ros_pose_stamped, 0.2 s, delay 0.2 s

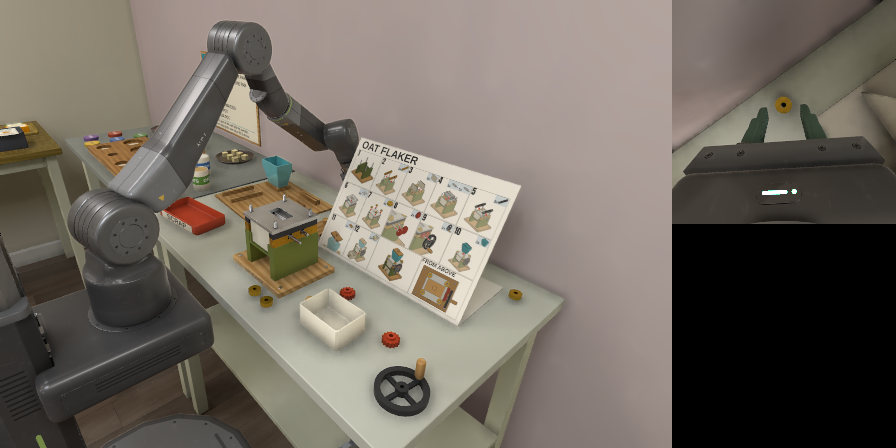R 740 14 904, 32 -19 -93, -50 -87 0, 46. Base. Camera -84 -776 1431, 59 66 -47, 76 -66 2
pose: {position: {x: 0.7405, y: 0.0141, z: 0.9043}, orientation: {x: 0.949, y: -0.253, z: 0.184, w: 0.050}}
gripper: {position: 0.0455}
base: {forward: 0.0000, left: 0.0000, turn_left: 0.000}

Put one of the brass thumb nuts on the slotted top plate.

pose: {position: {x: 0.7403, y: 0.0133, z: 0.9032}, orientation: {x: 0.949, y: -0.253, z: 0.184, w: 0.049}}
base: {forward: -0.0001, left: 0.0001, turn_left: 0.000}
